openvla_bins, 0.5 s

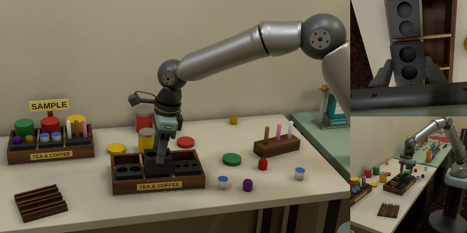R -44 97 1287, -17 90 41, -15 -44 89, 57. Camera 1573, 2 -90 -44

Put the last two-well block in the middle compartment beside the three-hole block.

128 135 131 128 128 128 111
